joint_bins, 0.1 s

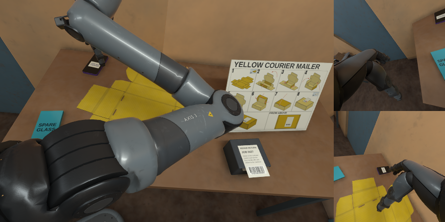R joints 0 72 14 137 62 -84 41, 482 -330 281, 0 0 -100, 100 0 0, 96, tips 17 -13 122, 29 106 123, 6 107 125, -18 107 121. L joints 15 2 -24 136 -11 -115 23, 459 126 226, 0 0 -100, -100 0 0, 96, tips 17 13 122, 29 -106 123, 6 -107 125, -18 -107 121. Torso joints 644. Base. Camera -42 -250 654, 48 -36 -80, -48 -87 11

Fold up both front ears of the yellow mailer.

128 128 128 128 128 128 128 255 128 128 128 128 128 128 128 128 128 128 128 128 129 128 128 127 128 128 128 255 128 128 128 128 128 128 128 128 128 128 128 128 128 129 128 115
